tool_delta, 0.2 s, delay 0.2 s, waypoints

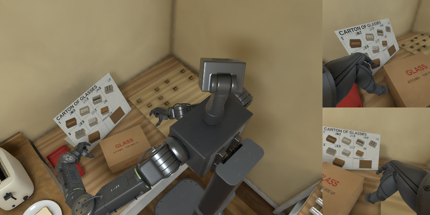R -36 1111 730, -50 84 -21, -48 -7 88, 42, tips 12 2 104, 13 77 105, 5 37 62, -8 34 55, -18 32 50. L -355 1124 549, 52 82 24, 45 -3 -89, 41, tips 13 -3 104, 12 -76 105, 6 -37 62, -8 -34 55, -18 -33 50. Base. Camera 2173, 0 81 59, 100 0 0

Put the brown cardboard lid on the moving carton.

R487559447477487472499t501500500i500499500m500500499r500500500l499500499 L501500496500500500499t500500500i500500500m500500498r500500499l500500500 B500500500
